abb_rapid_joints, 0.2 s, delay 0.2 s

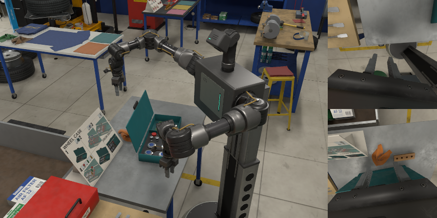R joints 123 69 -131 87 -81 12 -40, 451 -599 1171, 0 0 -100, -57 -82 0, 60. L joints 88 9 -113 113 -69 -10 133, 401 79 1023, -1 0 -100, -87 -49 0, 30. Torso joints 931. Base. Camera 881 1136 2168, -33 -77 -54, -91 40 -2
T_ROB_R: MoveAbsJ [122.7,68.7,-130.8,86.7,-80.8,11.6,-40.4], vmax, fine, tool0;
T_ROB_R: g_MoveTo 60.4;
T_ROB_L: MoveAbsJ [88.5,8.8,-112.8,113.3,-69.4,-9.9,132.5], vmax, fine, tool0;
T_ROB_L: g_MoveTo 30.3;
Set_torso [931.3];
Set_base [0.0,0.0,0.0];

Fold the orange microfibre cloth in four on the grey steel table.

T_ROB_R: MoveAbsJ [115.5,67.0,-130.7,83.6,-74.2,11.2,-40.5], vmax, fine, tool0;
T_ROB_L: MoveAbsJ [88.5,8.8,-112.8,113.2,-69.4,-9.9,132.4], vmax, fine, tool0;
